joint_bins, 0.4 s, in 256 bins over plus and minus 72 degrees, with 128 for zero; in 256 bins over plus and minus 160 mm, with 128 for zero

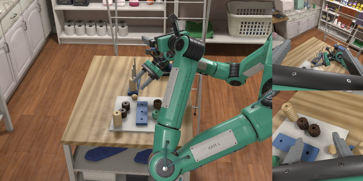R joints 31 22 -21 92 -122 64 -30, 714 -142 121, 51 64 -58, 78 -63 0, 62. L joints 63 36 -24 134 -121 77 32, 523 105 536, 71 -67 -21, -68 -73 2, 110. Torso joints 723. Base. Camera 136 1229 1135, 32 -75 -58, -93 -38 -3

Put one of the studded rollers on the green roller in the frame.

135 120 122 113 132 126 116 143 128 128 128 128 128 128 128 255 128 128 128 128
